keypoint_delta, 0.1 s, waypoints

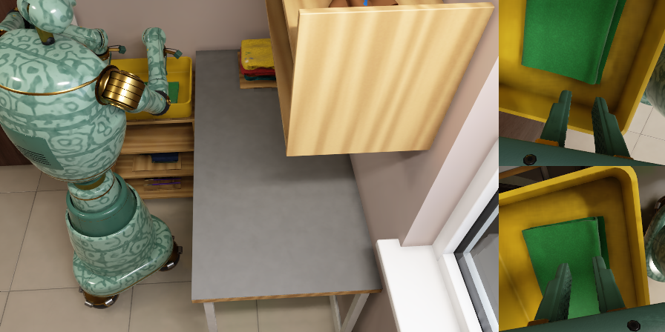R -360 1324 1543, 4 99 10, 6 9 -99, 24. L -592 1322 1536, -1 99 11, 5 11 -99, 24. Base. Camera 2193, 0 78 62, 100 0 0

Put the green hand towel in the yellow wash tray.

R502478489500497531503502463 L496478493501503457498496537
